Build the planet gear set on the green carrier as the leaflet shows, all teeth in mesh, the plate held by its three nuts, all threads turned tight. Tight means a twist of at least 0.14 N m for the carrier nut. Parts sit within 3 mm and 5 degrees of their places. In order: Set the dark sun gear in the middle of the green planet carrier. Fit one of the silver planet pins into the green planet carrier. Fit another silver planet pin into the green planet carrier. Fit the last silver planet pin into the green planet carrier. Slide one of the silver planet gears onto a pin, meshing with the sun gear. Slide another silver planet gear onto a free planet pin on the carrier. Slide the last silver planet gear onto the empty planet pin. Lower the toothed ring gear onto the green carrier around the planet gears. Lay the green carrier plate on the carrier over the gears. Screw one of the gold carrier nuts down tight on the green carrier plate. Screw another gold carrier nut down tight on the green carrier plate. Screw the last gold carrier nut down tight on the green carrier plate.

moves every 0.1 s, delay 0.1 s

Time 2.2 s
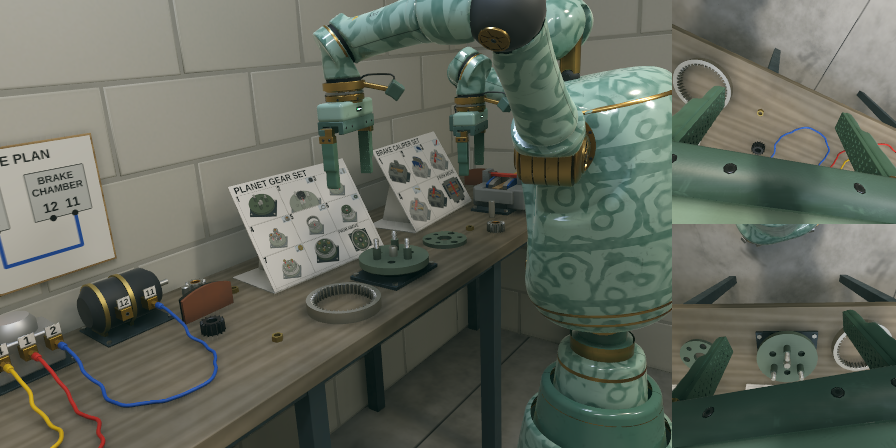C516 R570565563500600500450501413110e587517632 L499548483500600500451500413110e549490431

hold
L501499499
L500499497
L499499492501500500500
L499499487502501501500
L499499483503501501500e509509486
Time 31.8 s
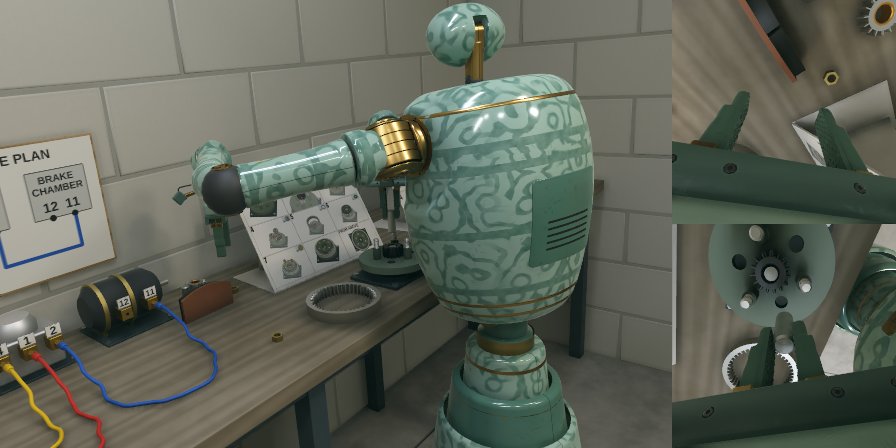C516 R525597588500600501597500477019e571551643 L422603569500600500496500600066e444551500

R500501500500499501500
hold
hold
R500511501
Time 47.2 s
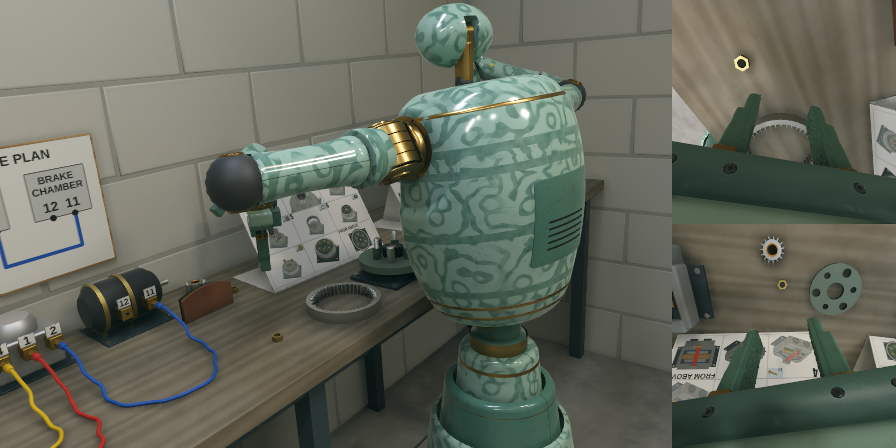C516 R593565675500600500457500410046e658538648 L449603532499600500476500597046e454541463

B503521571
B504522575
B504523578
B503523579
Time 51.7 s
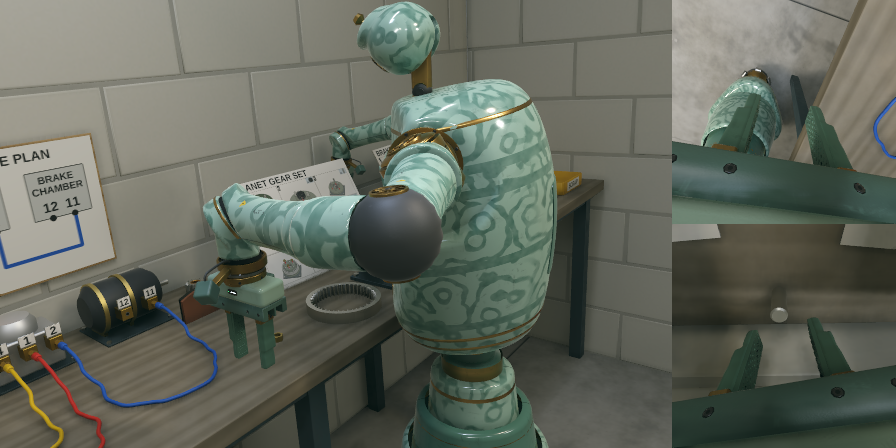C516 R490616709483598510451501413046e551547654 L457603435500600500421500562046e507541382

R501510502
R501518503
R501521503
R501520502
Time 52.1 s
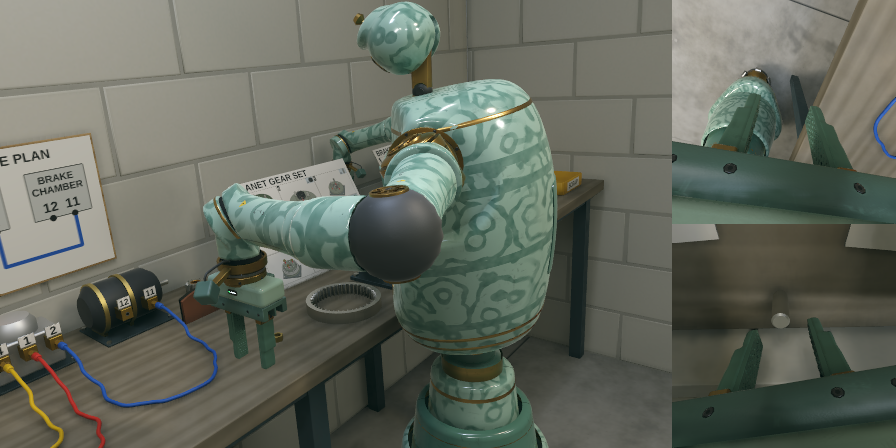C516 R490620709483598510451500413046e549549654 L457603434500600500421500562046e507541382

R501517501
R501514500
R500508500
hold
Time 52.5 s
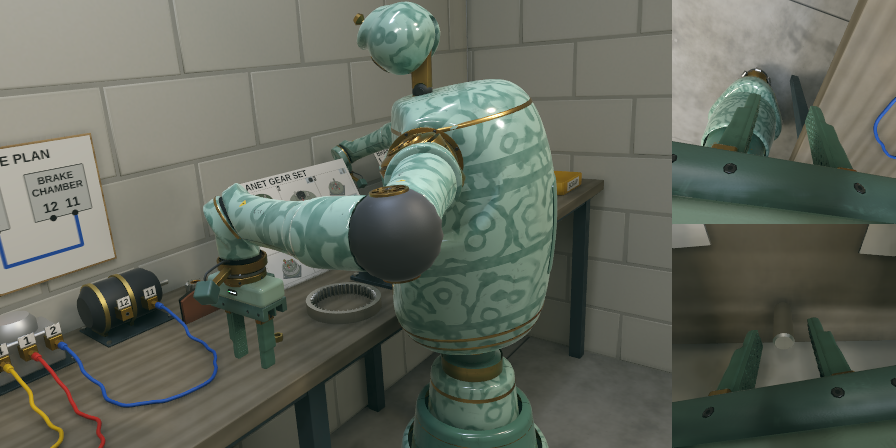C516 R490628710483598510451500413046e546552654 L457603435500600500421500562046e507541382

hold
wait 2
R501499500500500500460
R501499500500500500460
R500500500500500500460
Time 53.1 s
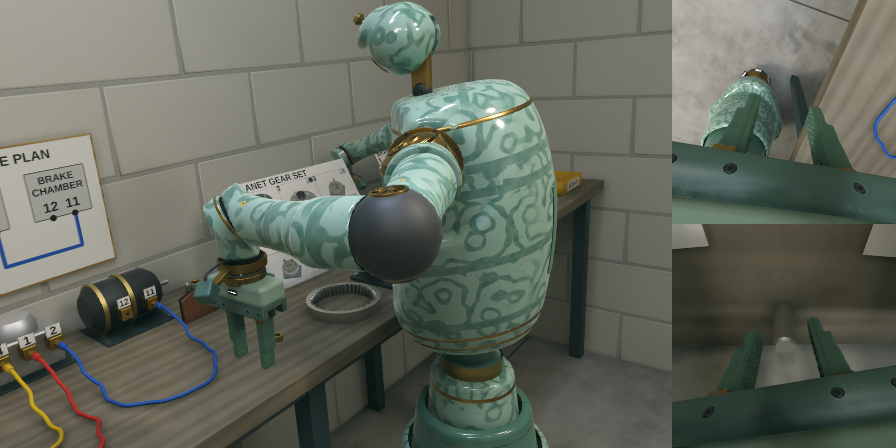C516 R490628710483598510451500413046e546552654 L457603434500600500421500562046e507541382

R500500500500500500481
R500499500
R500492500
R500482500
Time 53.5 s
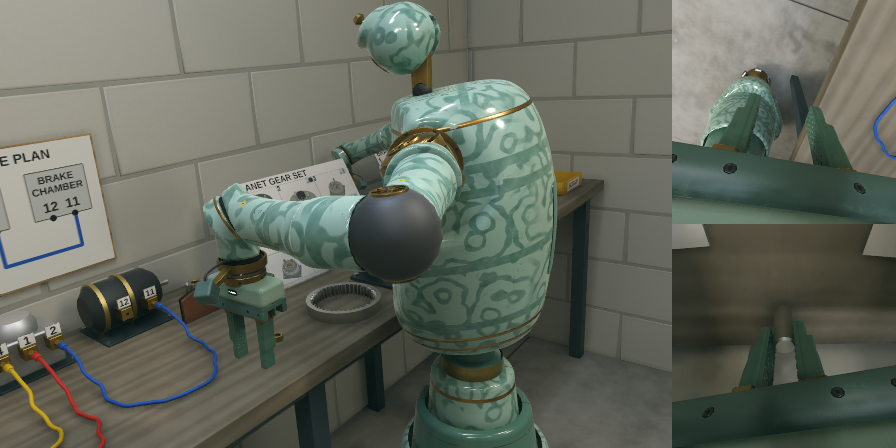C516 R490628710483598510451500413019e546552654 L457603435500600500421500562046e507541382

R500469499
R500460499
R500452500
R500448500499500500500
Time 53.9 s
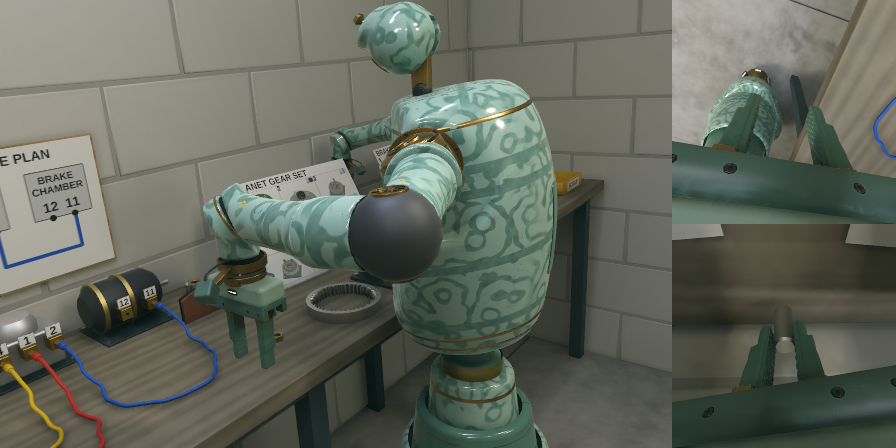C516 R490614710483598510451501413019e550548654 L457603435500600500421500562046e507541382

R500446499
R501447496
R509454486
R517463475500498500500
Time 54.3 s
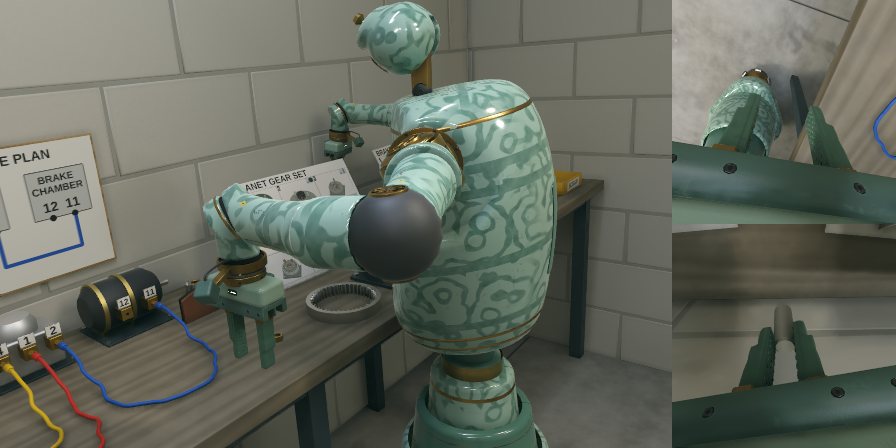C516 R491591709483598510451500413019e553543655 L457603435500600500421500562046e507541382

R525475465500493499500
R529484459500488497500
R530489457500484496500e540498491
R529489457500482496500
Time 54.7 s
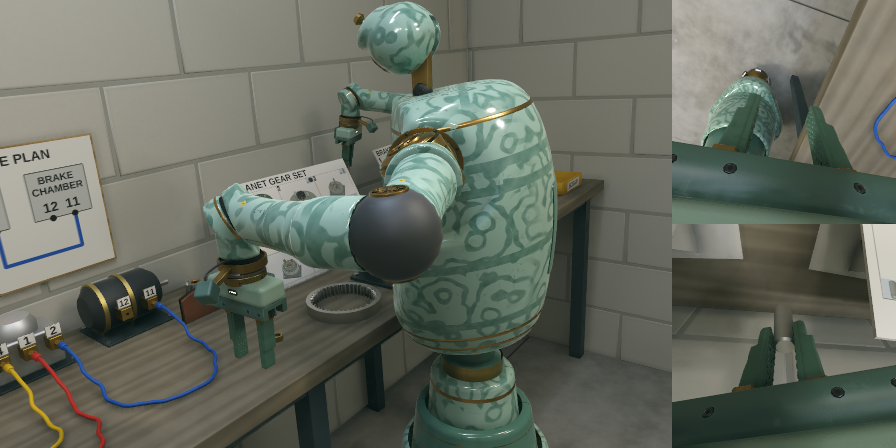C516 R502581693485598510462503408019e569540652 L458603435500600500421500562046e507541382

R526490458500481496500
R523490459500481495500
R515490460499480495500
R505490462499481495500
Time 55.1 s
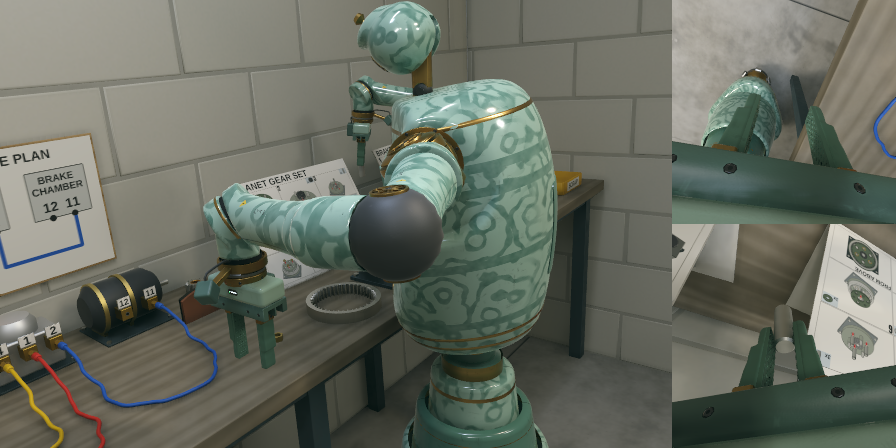C516 R512577675488599507489506401019e583539647 L458603434500600500421500562046e507541382

R493490463499481496500
R483490463499480496500
R474490464499480496500
R468490465499481497500
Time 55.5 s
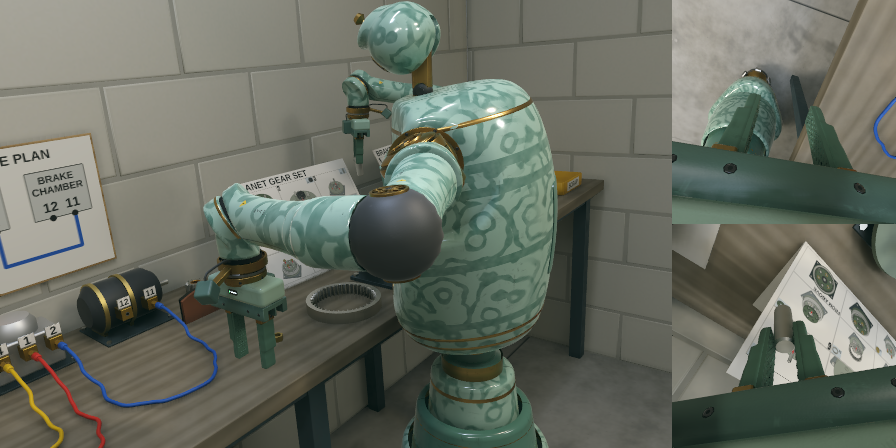C516 R508573660493600504518505402019e582537647 L458603434500600500421500562046e507541382

R465490466499482497500
R464490466499482497500
R464490466498481497500
R466490467498482497500
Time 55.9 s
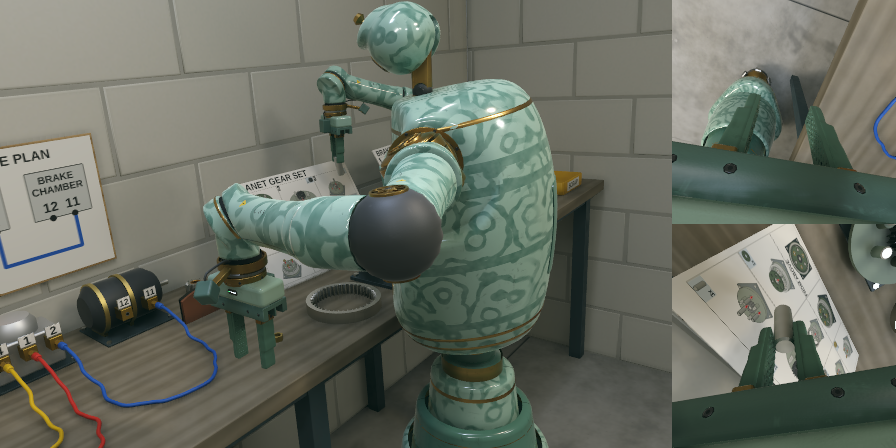C516 R493568646497600502545503411019e564539653 L458603435500600500421500562046e507541382

R473492474499486498500e459504501
R481494482499490499500e475497500
R491496491499495500500
R498498497
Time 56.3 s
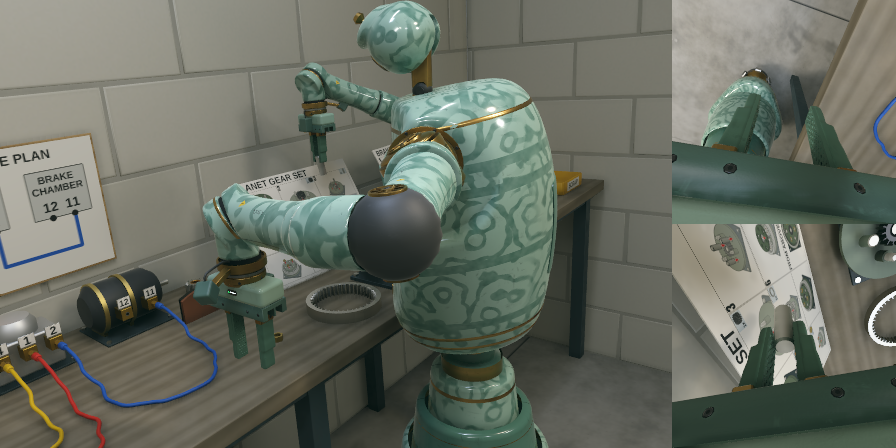C516 R482566636500600500561500421019e546541654 L458603434500600500421500562046e507541382

hold
hold
hold
hold
B499502498
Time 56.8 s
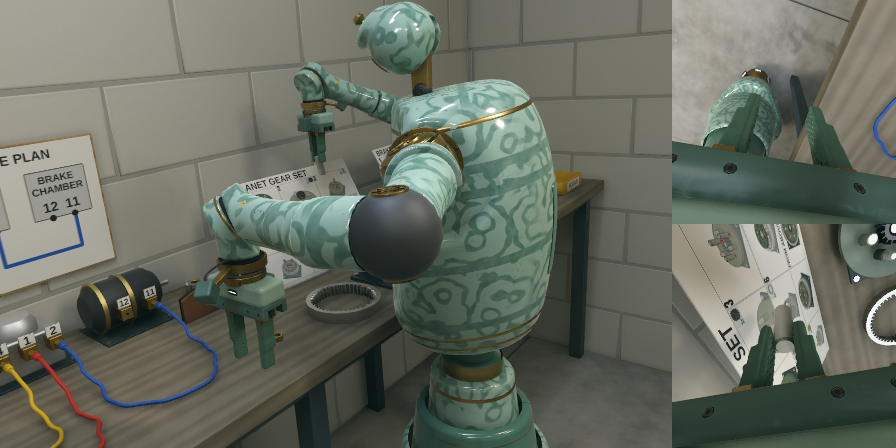C516 R482565636500600499561500421019e545541654 L457603434500600500421500562046e507541382

B496506491
B493513481
B489520471
B485527463
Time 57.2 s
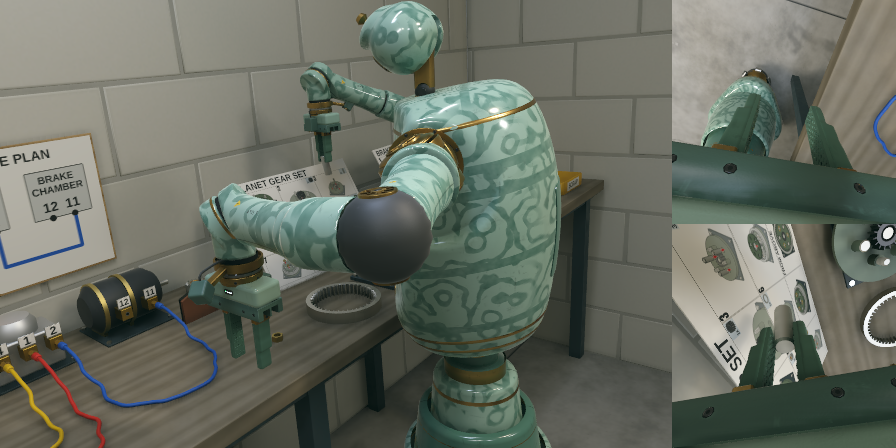C516 R488566635500600499558499418019e550541652 L456603434500600500424500565046e504541380

B482533455
B481537449
B480540444
B479541441
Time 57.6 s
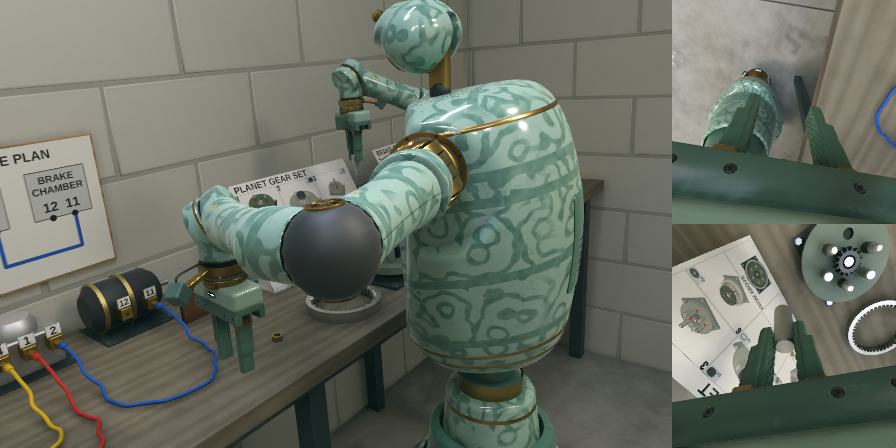C516 R507565628500600499548500412019e572541636 L451603433500600500432500573046e491541373

B478543440
B478542441
B479541443
B480538447
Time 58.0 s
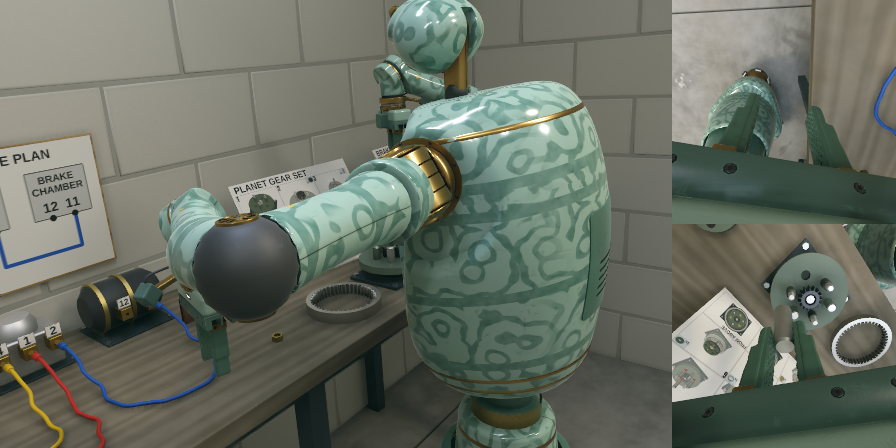C516 R536565613500600500529500404019e598541612 L442603433500600500448500586046e472541367

B482534453
B485528460
B488522469
B491516477
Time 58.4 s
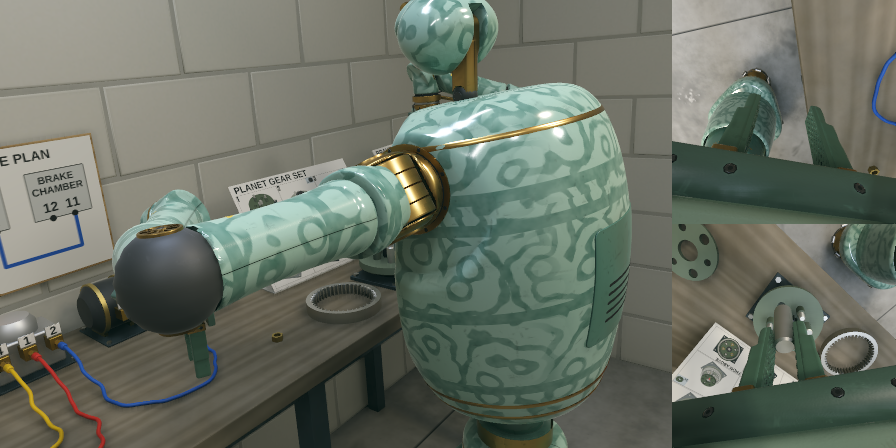C516 R553565599500600500516500401019e616541588 L436603434500600500460500592046e456541364

B495509487
hold
hold
hold
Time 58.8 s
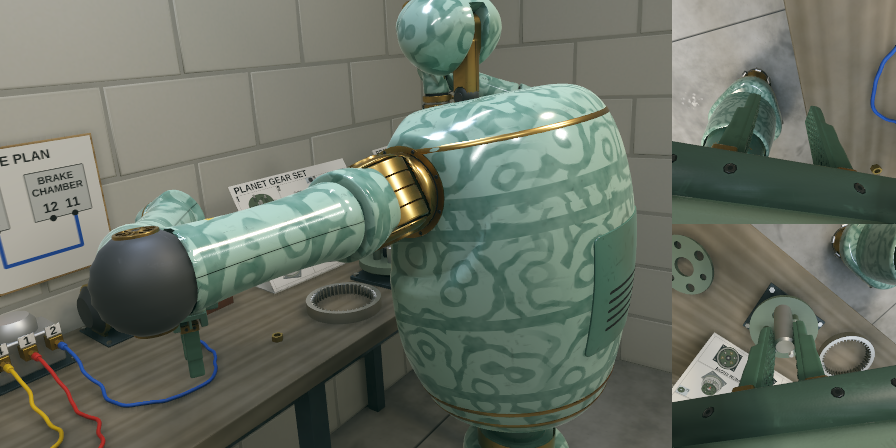C516 R557565596500600500513500401019e621541580 L435603434500600500463500593046e451541364

hold
hold
R495509502500499502500
R489520505499497503500
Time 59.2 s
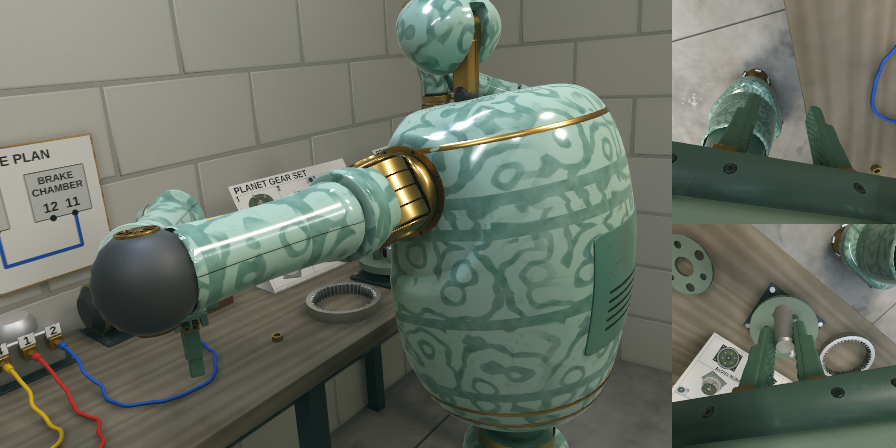C516 R557566596499600500513500401019e621541581 L435603434500600500463500593046e451541364

R484529507498495504500
R481535509499494506500
R479538509499494507500
R479539509499494507500
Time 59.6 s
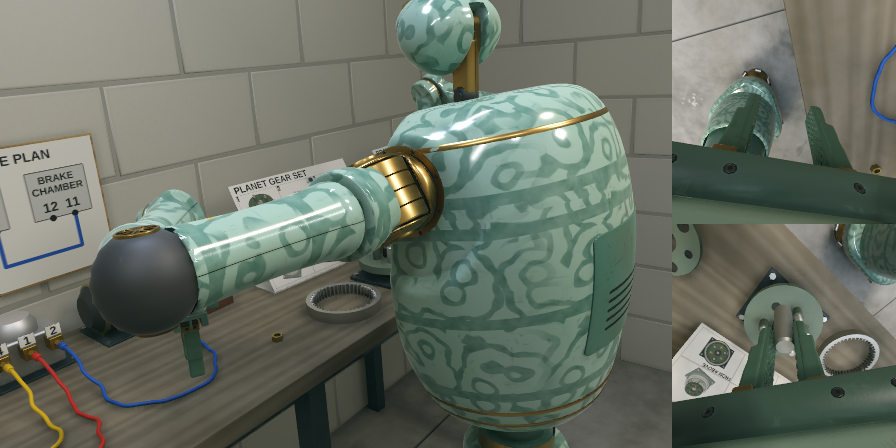C516 R550579600493600497521499402019e620545581 L435603434500600500463500593046e451541364

R479538509499494507500
R480536509499495507500
R484528507500496505500
R489520505500497503500
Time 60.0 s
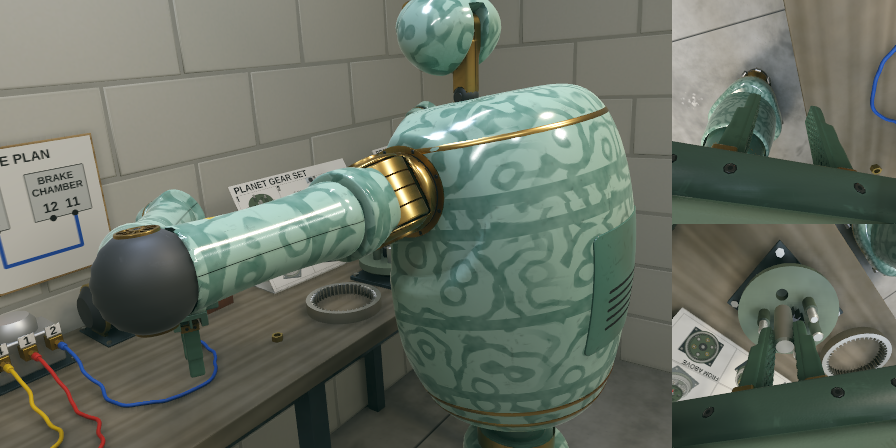C516 R541595604483598494528499404019e617551582 L435603435500600500463500593046e451541364

R495510502500498502500
hold
hold
hold
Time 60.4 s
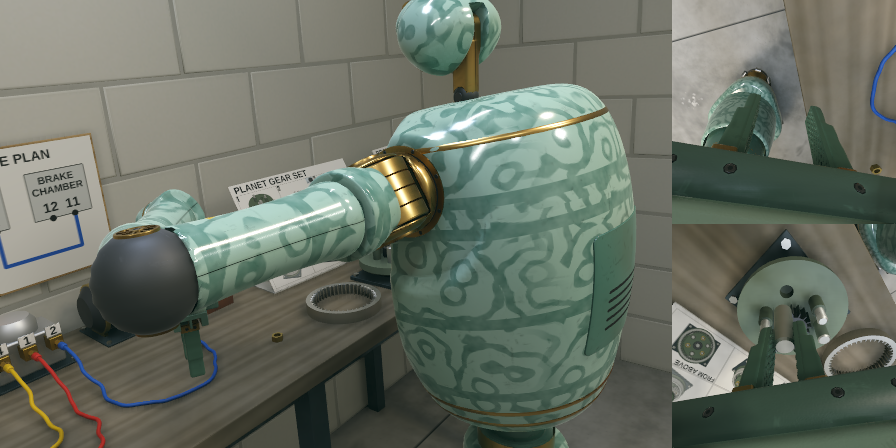C516 R539599605481598494531500405019e616554582 L435603434500600500463500593046e451541364

hold
R497507495
R494516491501499500500
R496523493
R499525498
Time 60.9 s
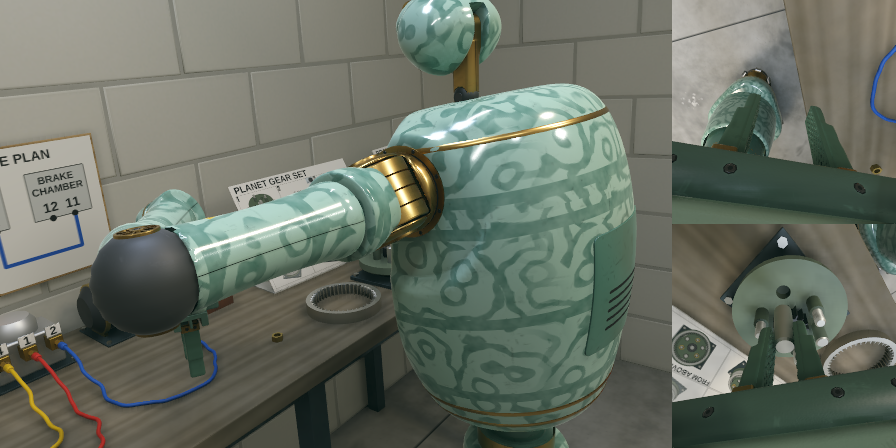C516 R537603603481598494531500405019e615555582 L435603434500600500463500593046e451541364

R501524500
R501520500
R501514500
R500508500
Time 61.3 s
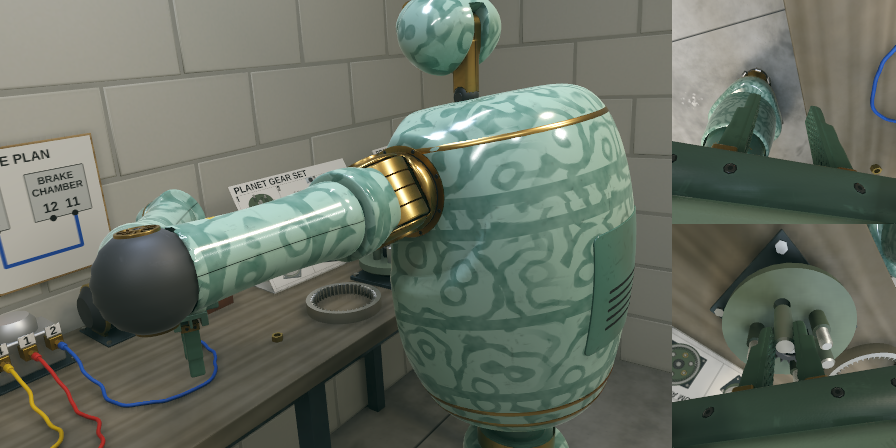C516 R537613603481598494531501405019e615558582 L435603435500600500463500593046e451541364

R500506499
R500507499
R501508500
R501509500
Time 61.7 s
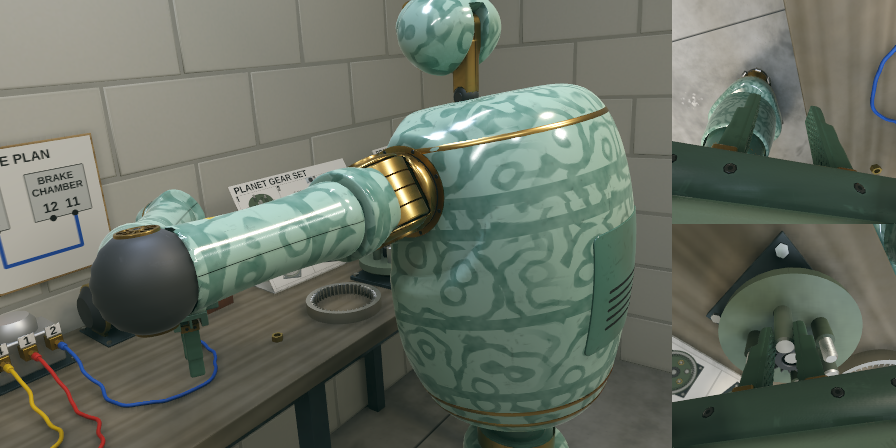C516 R537617603481598495531501405019e615560581 L435603434500600500463500593046e451541364

R500506499
hold
hold
R501501500500500500527
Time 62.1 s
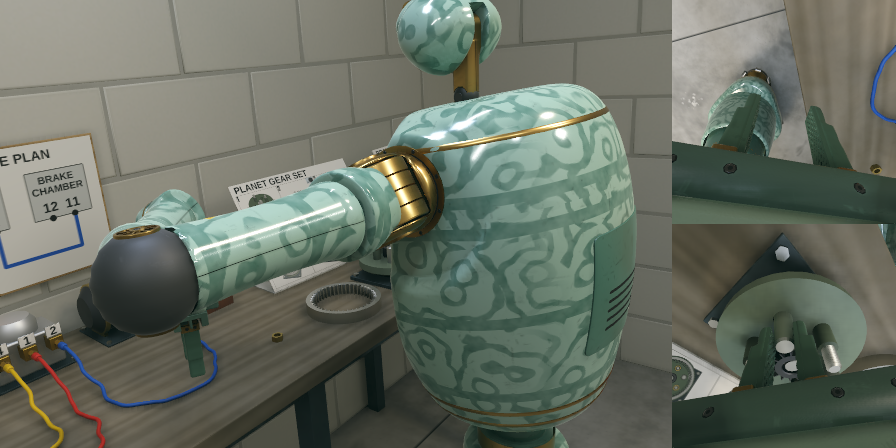C516 R537619603481598495531501405019e615560581 L435603434500600500463500593046e451541364

hold
hold
hold
R500498499
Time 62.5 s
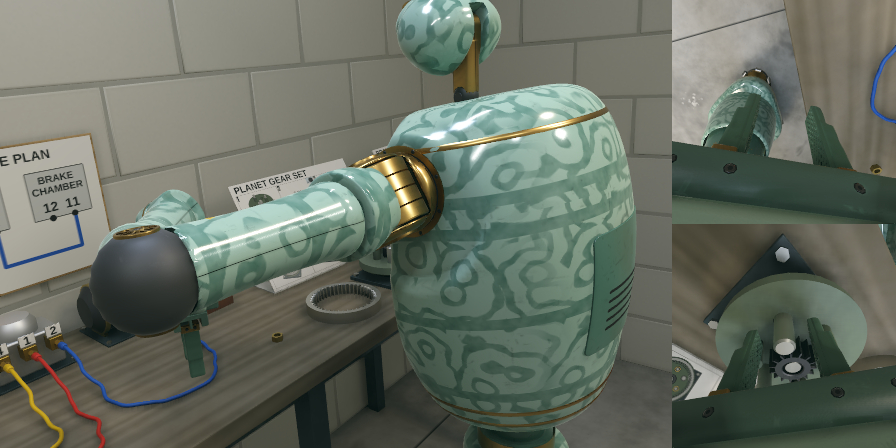C516 R537620603481598495531501405046e615560581 L435603434500600500463500593046e451541364

R500492499
R500485500
R499478500
R497473499500499499500
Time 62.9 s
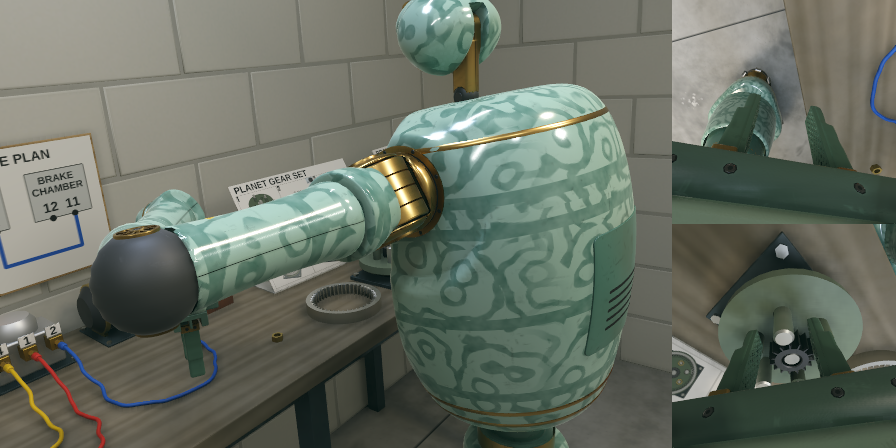C516 R537615603481598495531501405046e615559581 L435603434500600500463500593046e451541364

R490477497502495495500
R481485495504491492500
R476490495504489491500
R476493494504489491500
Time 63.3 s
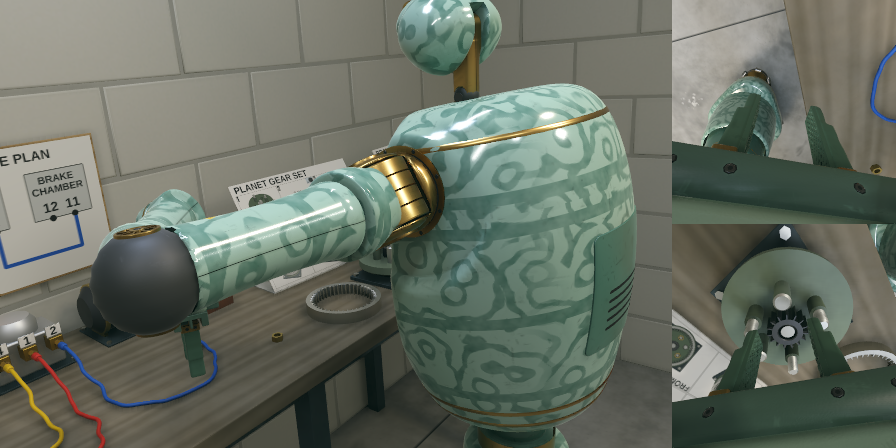C516 R531607601489599497540502408046e609558584 L435603434500600500463500593046e451541364

R482495495503492492500
R488496496502495494500
R494497498501497497500
R498499499
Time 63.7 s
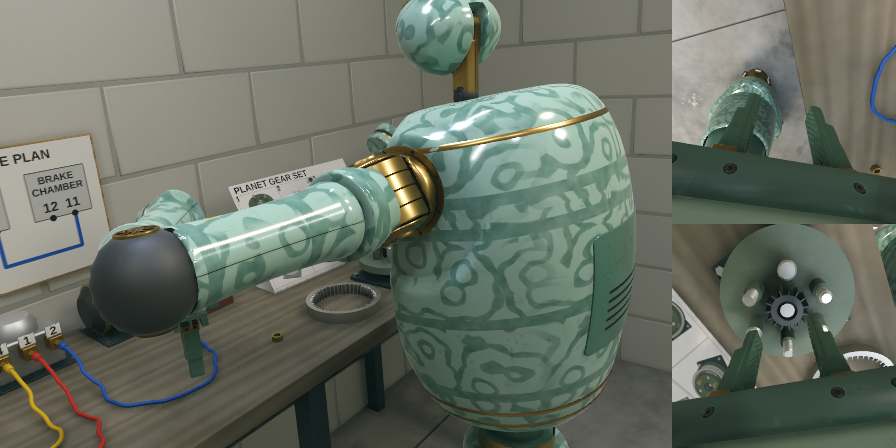C516 R525605600499600500549500413046e596557587 L435603434500600500463500593046e451541364

hold
hold
B501499499
B503497496
B506494491
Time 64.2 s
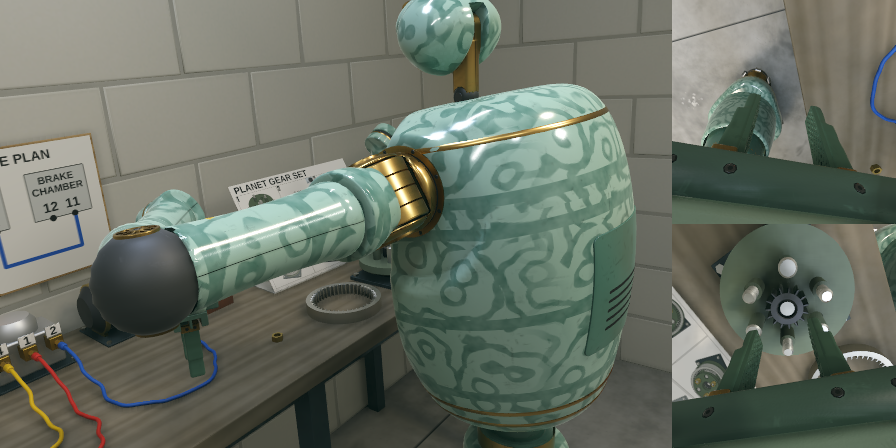C516 R524605600500600500550500413046e595557587 L435603435500600500463500593046e451541364

B510491487
B513488482
B516486478
B518483474
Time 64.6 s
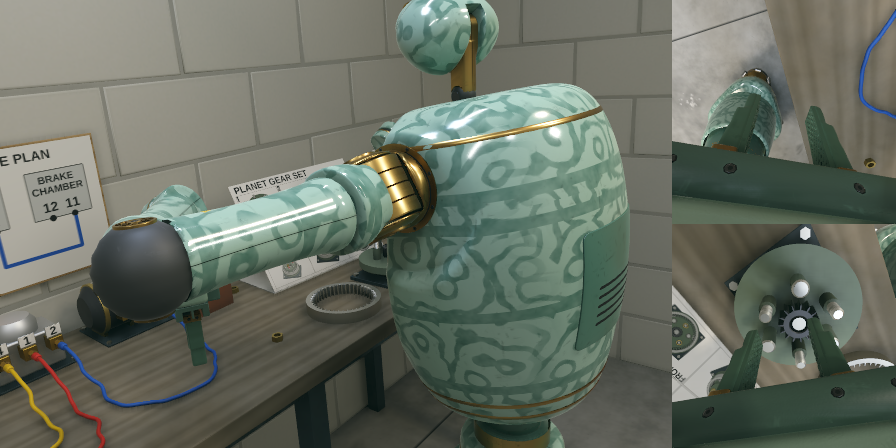C516 R528605605500600500547500412046e599557591 L434603442500600500466500594046e447541374

B521480471
B523478468
B525477465
B526475463
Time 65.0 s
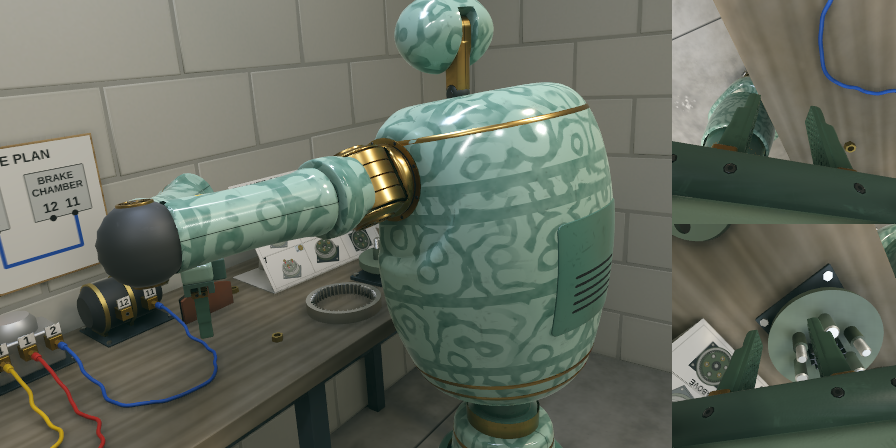C516 R541605621500600500539500408046e610557599 L433603468500600500475500597046e440541396

B527474461
B528473460
B529473460
B529472460
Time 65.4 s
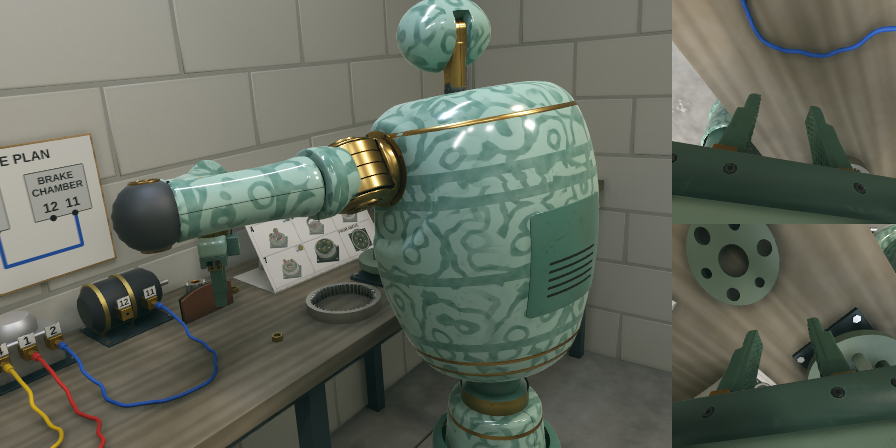C516 R560605638500600500528500404046e626557608 L434603498500600500486500599046e433541426

B528473461
B527474461
B526475463
B525477466
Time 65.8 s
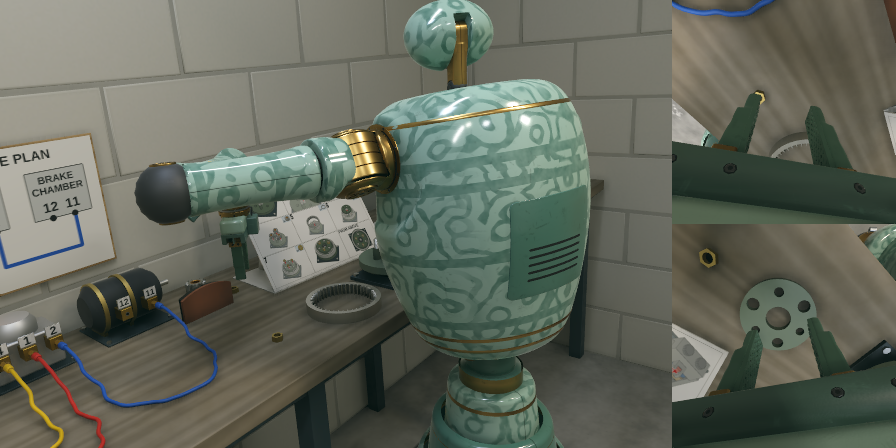C516 R581605653500600500516500401046e643557616 L440603530500600500498500600046e430541459

B523478468
B521480471
B518483474
B515486478
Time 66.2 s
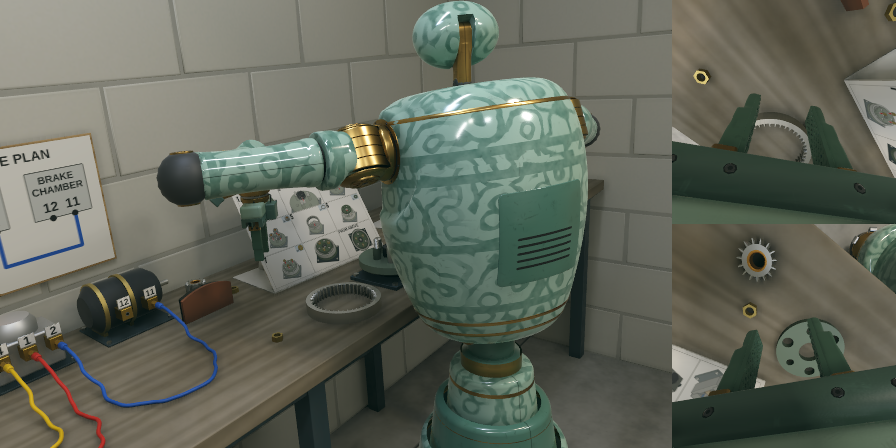C516 R598605663500600500508500400046e658557621 L446603553500600500507500600046e430541485

B512489483
B510492488
B507494491
hold
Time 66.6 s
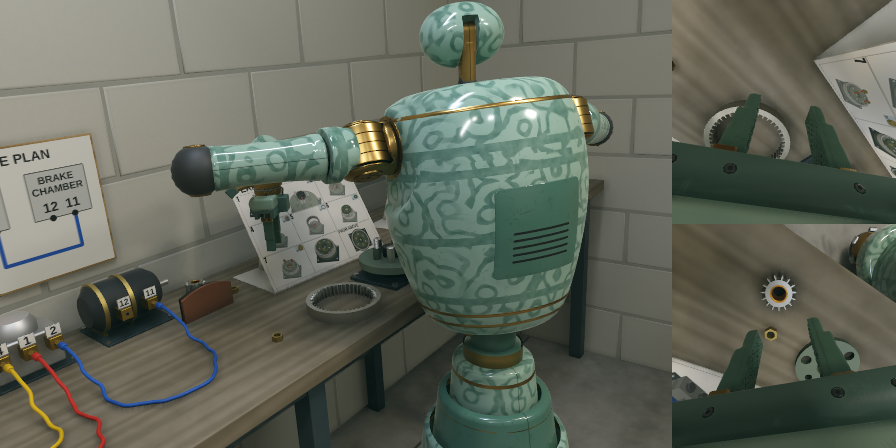C516 R611605669500600500501500400046e666557623 L452603569500600500514500599046e431541500

hold
hold
hold
hold
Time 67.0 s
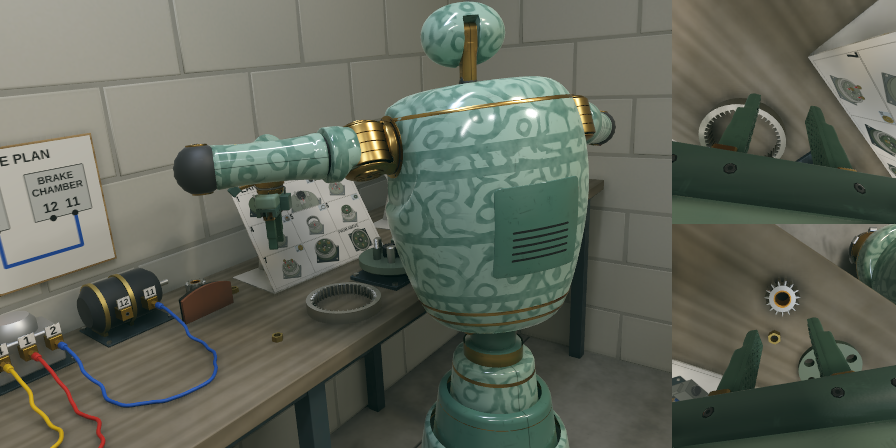C516 R612605670500600500500500400046e667557624 L453603570500600500514500599046e432541502

hold
hold
R500499499500500500526
hold
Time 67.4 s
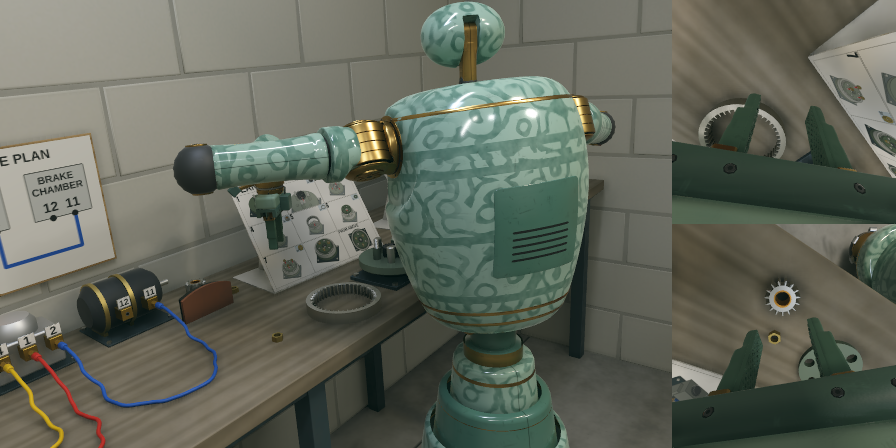C516 R612605670500600500500500400046e667557624 L453603571500600500514500599046e432541501

hold
hold
R500501500
R501509500500499500500
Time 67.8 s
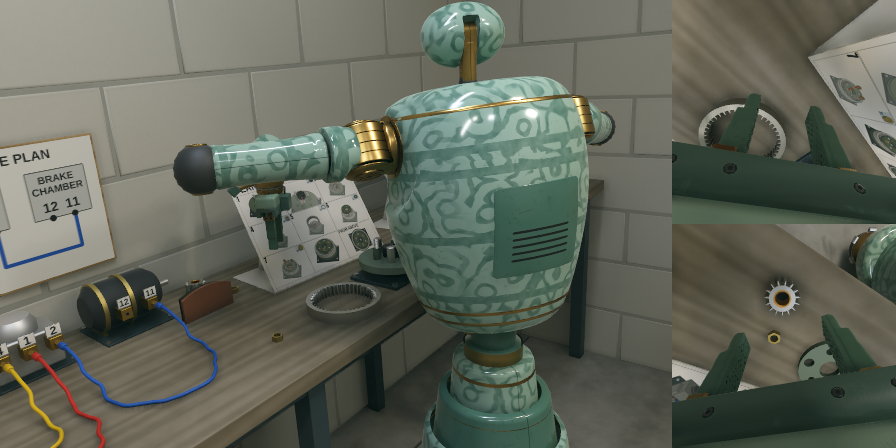C516 R612605670500600500500500400072e667557624 L453603571500600500514500599046e432541501

R501520500500497500500
R501530500500496500500
R502537500500496500500
R502538500500496500500
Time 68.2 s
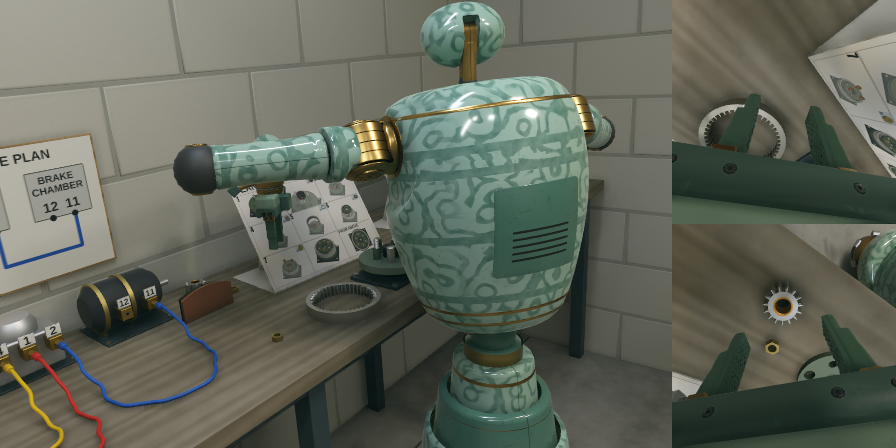C516 R612615670500600500505500400072e667561623 L453603571500600500514500599046e432541501

R502536500500496500500
R501530499501497500500
R501524499
R500518499
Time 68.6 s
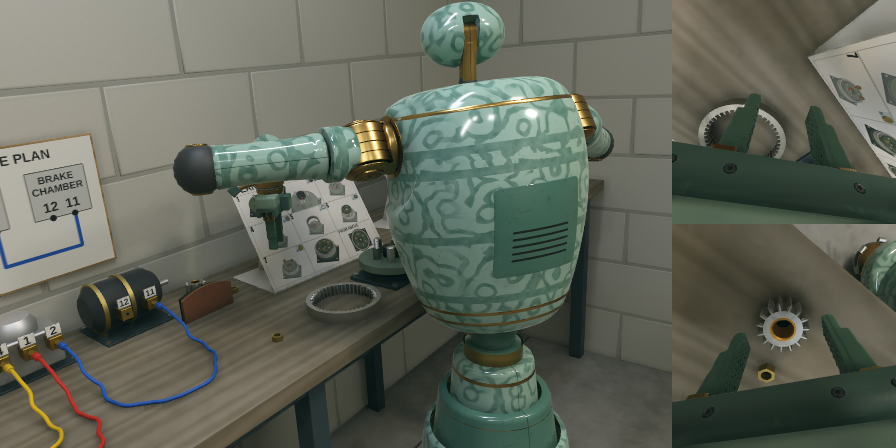C516 R613630670500600500510500400072e666567621 L453603571500600500514500599046e432541501

R500515499
R500509500
hold
hold
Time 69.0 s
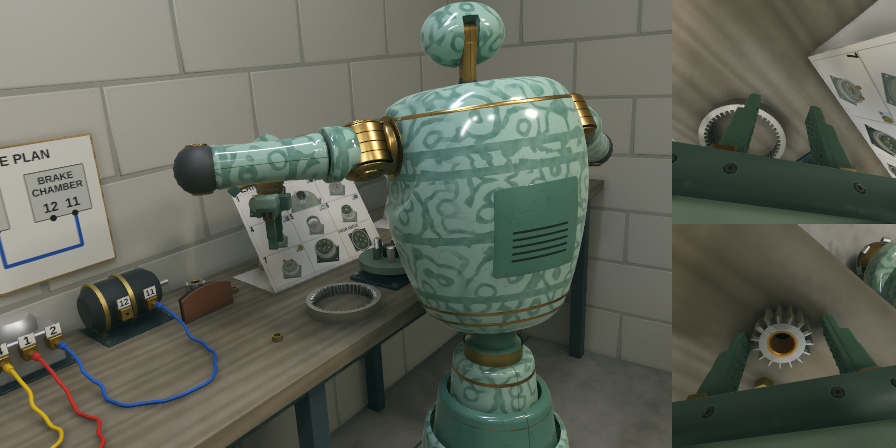C516 R613635670500600500509500400072e665570621 L453603571500600500514500599046e432541501

hold
hold
hold
R501498500
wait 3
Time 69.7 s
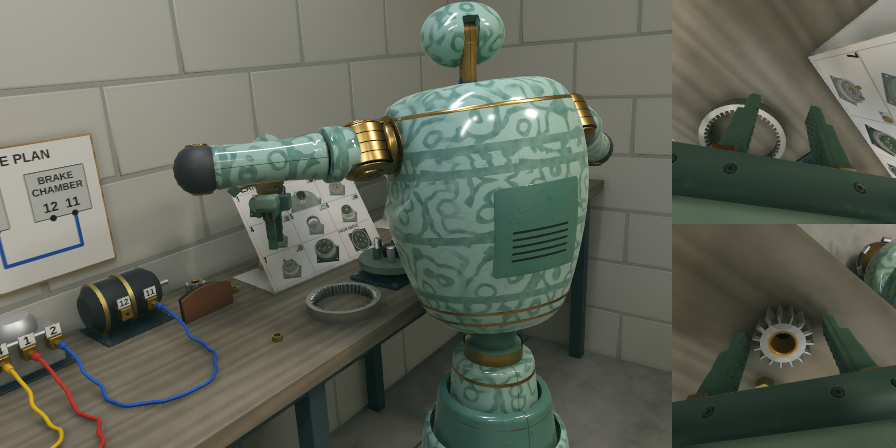C516 R613635670500600500509500400072e665570621 L453603571500600500514500599046e432541501

R500500500500500500460
R500500500500500500460
R500500499500500500460
R500499499500500500490
R500496499499500500490
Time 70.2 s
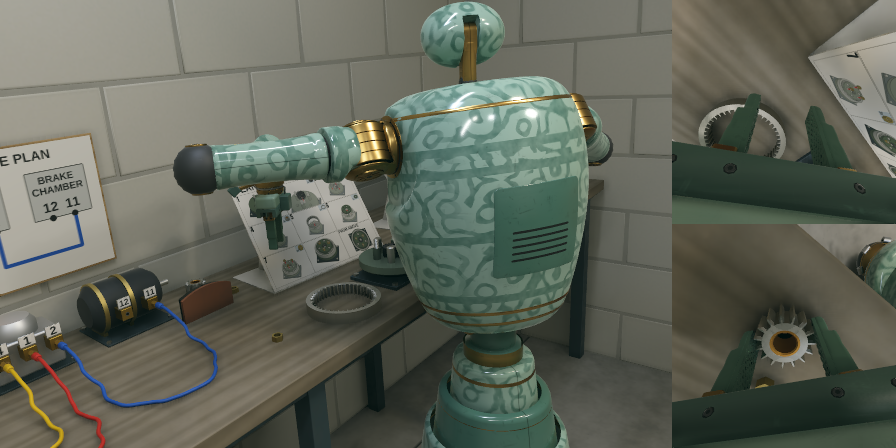C516 R613635670500600500509500400054e665570621 L453603571500600500514500599046e432541501

R500489500499500500490
R495483496500498500500
R485481485500494500500
R474483475500490500500
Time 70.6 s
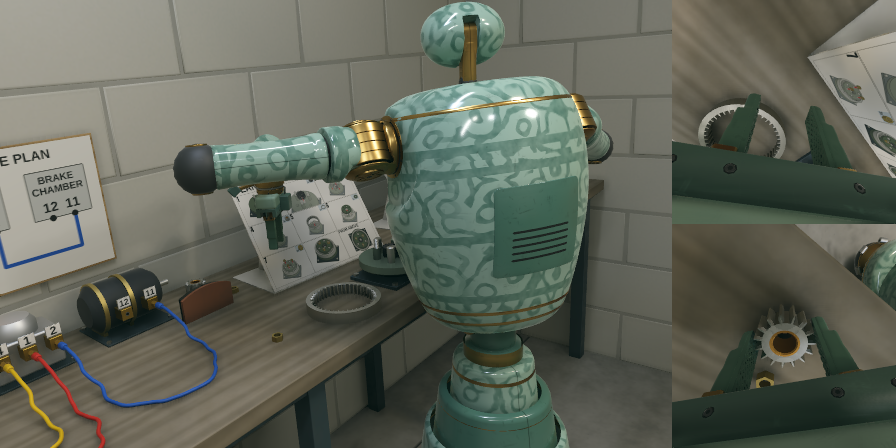C516 R612631670500600500511500401054e665569621 L453603571500600500514500599046e432541501

R466485468500487500500
R462485465500486501500
R462485464500485501500
R462485463499485500500
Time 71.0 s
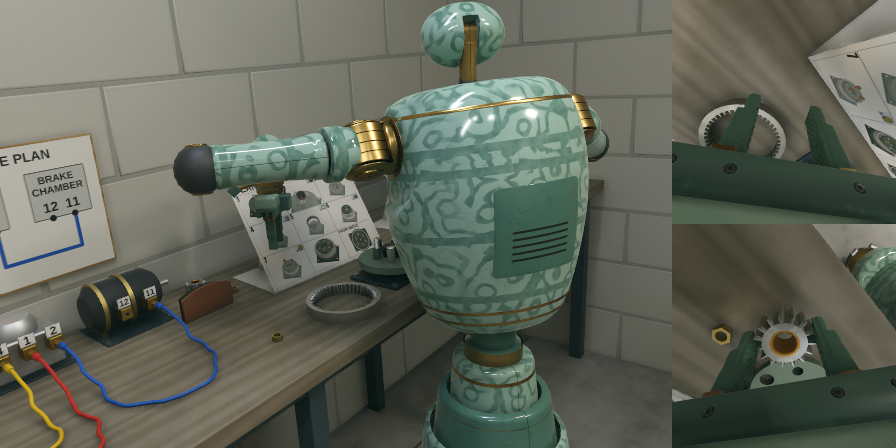C516 R599625657500600500528500404054e663568623 L453603571500600500514500599046e432541501

R462485464499486500500
R461485464500486500500
R461485463500485500500
R462485463499485501500
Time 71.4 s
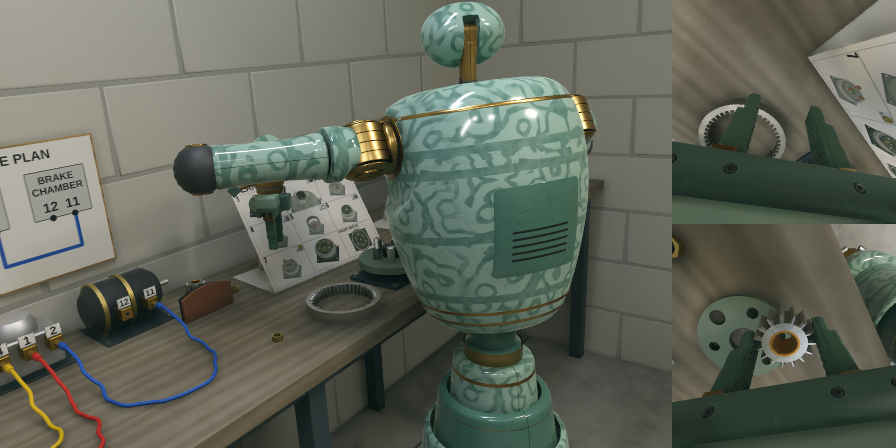C516 R582619642501600500548500412054e653568629 L453603571500600500514500599046e432541502

R463485464499485501500
R462485463500485500500
R461485464500486500500e455489511
R462485464500486501500e454487509
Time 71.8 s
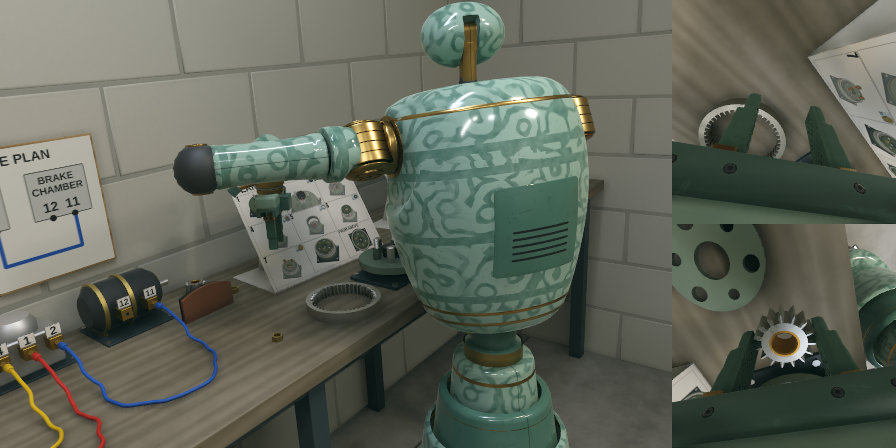C516 R566613626500600500567500426054e637567635 L453603571500600500514500599046e432541502

R462485463499485501500e452490505
R463486463499485500500
R463485464500486500500
R463485463500486501500
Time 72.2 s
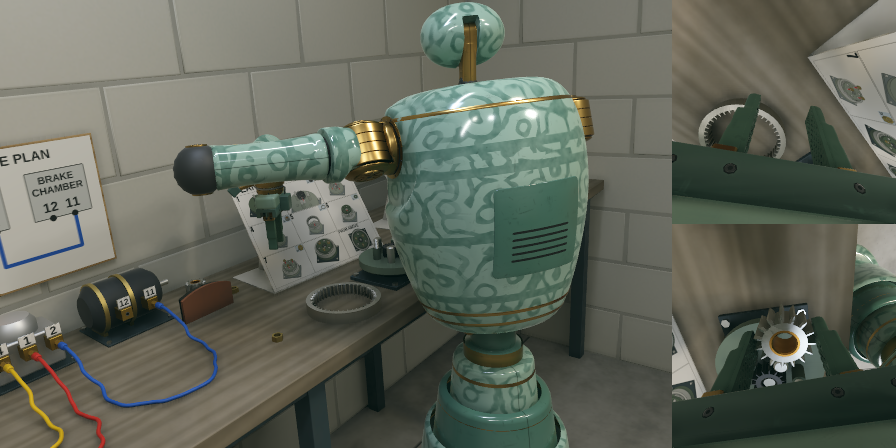C516 R549607611501600500581499442054e615562637 L453603571500600500514500599046e432541502

R462485463499485501500
R463488464499485501500
R464493465500484501500
R469500470500484501500
